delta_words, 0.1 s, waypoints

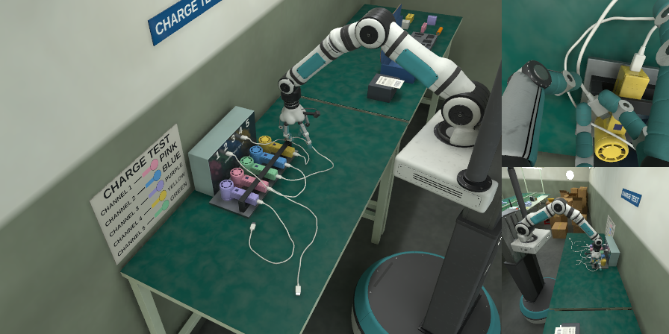R 100 1131 1496, 7 100 2, -96 7 -26, 27, tips 0 -20 144, 93 -30 143, 15 17 145, -14 17 145, -102 -33 139. Base. Camera 1218, -5 65 76, 100 7 0

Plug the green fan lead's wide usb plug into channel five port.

R left 2 down 2 tipaway 0 close 2t500500500i500500500m497499499r502500499l499500500
